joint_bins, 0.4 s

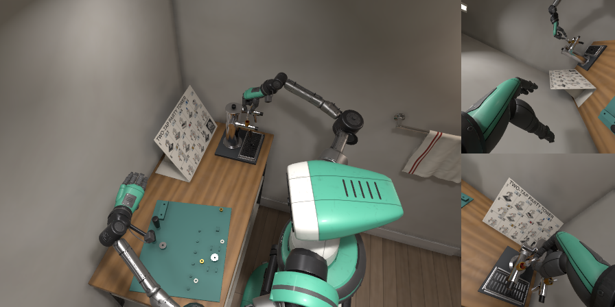R joints 80 110 -59 97 104 -63 -10, 404 -576 1098, 7 0 -100, 100 -2 7, 0, tips 16 38 124, 16 56 126, 7 44 67, -10 41 60, -21 40 54. L joints 89 30 -57 66 122 -60 -76, 642 30 1162, 42 -50 -76, 14 86 -49, 96, tips 15 12 123, 21 -106 124, 4 -106 125, -13 -107 122, -28 -104 102. Torso joints 249. Base. Camera 169 501 2084, 18 -62 -76, -95 -30 2

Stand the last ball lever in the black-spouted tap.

127 129 124 129 129 132 127 0 128 128 128 128 128 128 128 128 128 128 128 128 128 128 128 128 128 128 128 128 128 128 255 128 128 128 128 128 128 128 128 128 128 128 128 128 128 128 128 128 128 128
